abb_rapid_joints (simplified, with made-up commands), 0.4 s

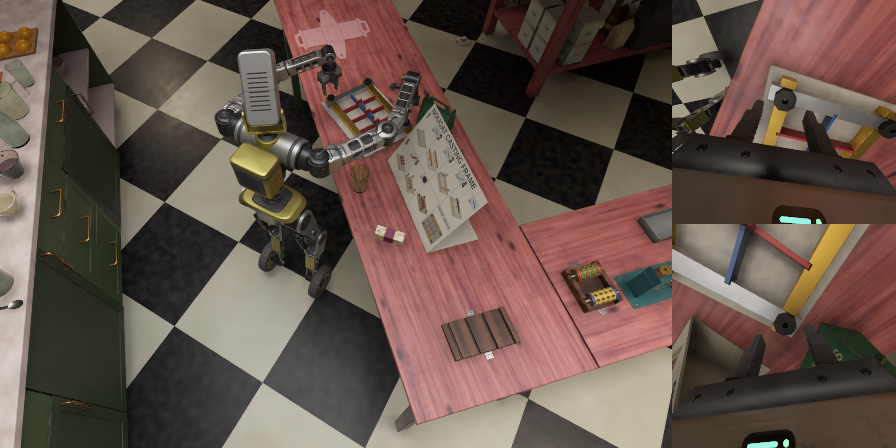R joints 89 36 -76 45 -100 99 -95, 589 -360 1052, 0 0 -100, 97 23 0, 56. L joints 88 4 -76 50 -100 99 110, 563 36 1051, 0 0 -100, 90 -43 0, 56. Torso joints 468. Base. Camera -780 -822 2547, 41 27 -87, 50 -87 -3
T_ROB_R: MoveAbsJ [88.9,35.6,-76.2,44.6,-100.3,98.6,-95.1], v10, fine, tool0;
T_ROB_R: g_MoveTo 55.8;
T_ROB_L: MoveAbsJ [88.0,4.1,-76.0,50.3,-100.4,99.4,109.8], v10, fine, tool0;
T_ROB_L: g_MoveTo 55.8;
Set_torso [467.7];
Set_base [0.0,0.0,0.0];

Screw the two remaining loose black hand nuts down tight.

T_ROB_R: MoveAbsJ [89.1,35.7,-76.8,44.7,-99.8,98.3,-112.2], v10, fine, tool0;
